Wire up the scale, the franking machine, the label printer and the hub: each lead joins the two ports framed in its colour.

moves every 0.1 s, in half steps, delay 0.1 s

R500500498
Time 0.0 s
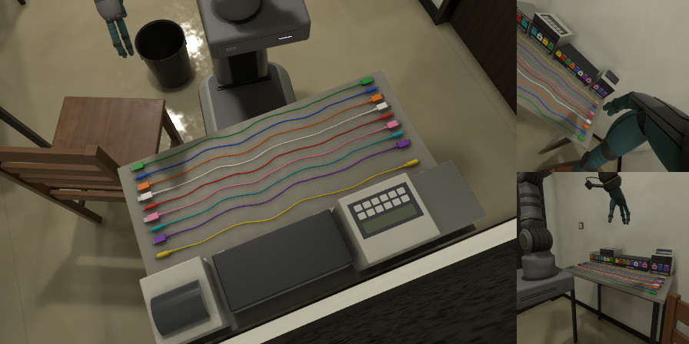C569 R424658385500600500521500402081t513490603i518589604m503590605e477611457

R500494498
R500480498e500482500
R500464498e500464500
R500452498e500450500
R500456498e500450500
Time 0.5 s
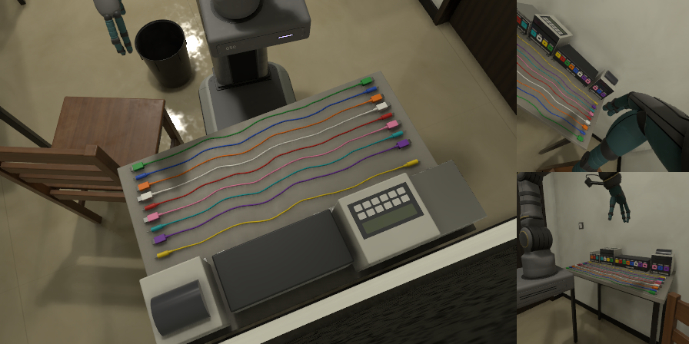C569 R424654385500600500521500402081t513490603i518589604m503590605e477607457

R500468498e500464500
hold
hold
R500500500
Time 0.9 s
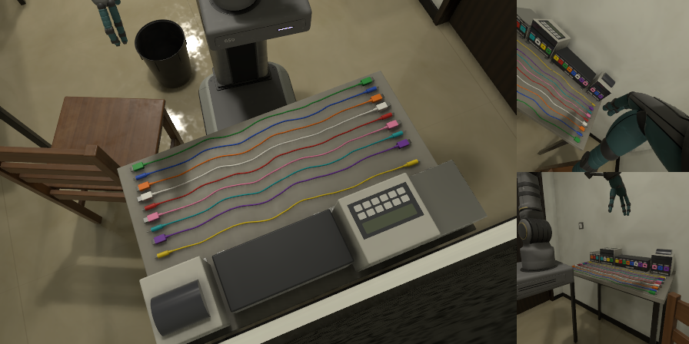C569 R424649385500600500521500402081t513490603i518589604m503590605e477602457

hold
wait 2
B504499503
B515497510
B530494519
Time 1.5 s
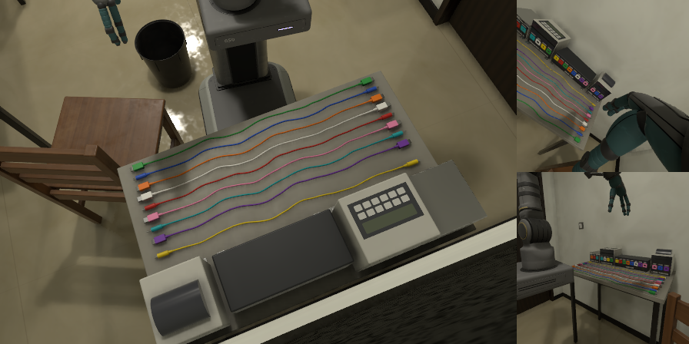C569 R424649384500600500521500402081t513490603i518589604m503590605e478602455

B544491528
B552489534
R498500496 B555489536
B552489534
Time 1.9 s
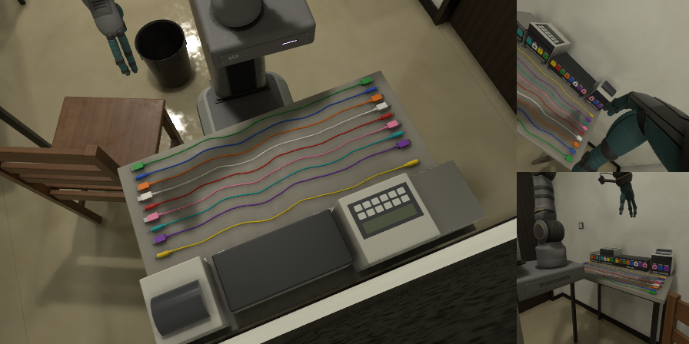C569 R432649360500600500530500405081t513490603i518589604m503590605e480602434

B543491529
B529494520
B513497509
hold
